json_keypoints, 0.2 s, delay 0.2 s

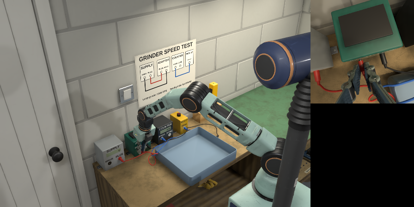R 695 161 56, 30 0 -95, 0 -100 0, 12. Base. Camera -400 815 1045, 72 -50 -49, -59 -81 -5
{"arm": {"points": [658.7, 161.8, 170.5, 695.2, 177.2, 56.1, 695.1, 145.4, 56.2]}, "base": [0.0, 0.0, 0.000]}

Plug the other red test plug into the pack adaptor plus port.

{"arm": {"points": [671.6, 161.2, 170.7, 710.2, 170.8, 57.1, 710.1, 150.8, 57.1]}}
